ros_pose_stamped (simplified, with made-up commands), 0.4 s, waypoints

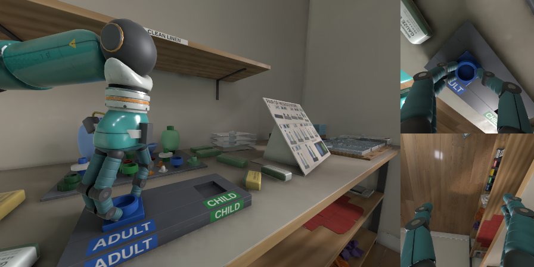R 426 -342 120, -1 0 -100, 55 84 0, 126, tips 0 -75 146, 12 74 147, -12 74 147. L 353 203 50, -1 11 -99, 100 -3 -1, 32, tips 0 24 145, 12 -24 146, -12 -26 146. Base. Camera 181 24 183, 96 26 -11, 26 -97 0
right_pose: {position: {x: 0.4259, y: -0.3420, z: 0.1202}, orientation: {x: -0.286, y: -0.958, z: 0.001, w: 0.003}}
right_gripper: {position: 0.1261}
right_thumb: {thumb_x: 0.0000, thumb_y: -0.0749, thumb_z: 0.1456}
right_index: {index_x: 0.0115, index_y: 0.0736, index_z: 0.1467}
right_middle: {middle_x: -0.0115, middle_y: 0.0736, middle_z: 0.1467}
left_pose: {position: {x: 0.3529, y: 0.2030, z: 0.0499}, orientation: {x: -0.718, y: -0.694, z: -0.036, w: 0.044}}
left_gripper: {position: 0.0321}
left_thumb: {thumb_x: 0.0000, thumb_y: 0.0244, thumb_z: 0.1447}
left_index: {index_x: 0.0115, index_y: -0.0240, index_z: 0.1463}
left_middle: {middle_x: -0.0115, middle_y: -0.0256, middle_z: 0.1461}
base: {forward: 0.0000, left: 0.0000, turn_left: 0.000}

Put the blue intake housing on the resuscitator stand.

right_pose: {position: {x: 0.4258, y: -0.3420, z: 0.1202}, orientation: {x: -0.287, y: -0.958, z: 0.001, w: 0.002}}
left_pose: {position: {x: 0.3531, y: 0.2028, z: 0.0488}, orientation: {x: -0.718, y: -0.694, z: -0.036, w: 0.043}}
left_gripper: {position: 0.0455}
left_thumb: {thumb_x: 0.0000, thumb_y: 0.0324, thumb_z: 0.1450}
left_index: {index_x: 0.0115, index_y: -0.0322, index_z: 0.1464}
left_middle: {middle_x: -0.0115, middle_y: -0.0334, middle_z: 0.1462}
base: {forward: 0.0000, left: -0.0001, turn_left: 0.000}
